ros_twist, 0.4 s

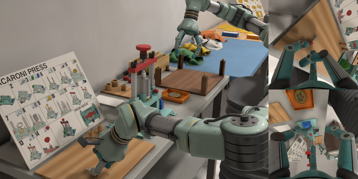R 457 -197 229, 6 44 -90, -69 67 28, 77, tips 0 -47 147, 40 23 146, -40 23 146. L 527 461 57, 57 -16 -81, 77 -23 59, 31, tips 0 -28 102, 18 -11 146, -18 -10 147. Base. Camera 102 1189 620, 36 -86 -37, -92 -39 0

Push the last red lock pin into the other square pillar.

right_twist: {linear: {x: 0.000, y: 0.000, z: 0.000}, angular: {x: 0.00, y: 0.00, z: 0.00}}
right_gripper: {position: 0.078}
right_thumb: {thumb_x: 0.000, thumb_y: 0.000, thumb_z: 0.000}
right_index: {index_x: 0.000, index_y: 0.000, index_z: 0.000}
right_middle: {middle_x: 0.000, middle_y: 0.000, middle_z: 0.000}
left_twist: {linear: {x: 0.028, y: -0.008, z: -0.048}, angular: {x: -0.01, y: -0.05, z: 0.00}}
left_gripper: {position: 0.031}
left_thumb: {thumb_x: 0.000, thumb_y: 0.000, thumb_z: 0.000}
left_index: {index_x: 0.000, index_y: 0.000, index_z: 0.000}
left_middle: {middle_x: 0.000, middle_y: 0.000, middle_z: 0.000}
cmd_vel: {linear: {x: 0.000, y: 0.000}, angular: {z: 0.000}}
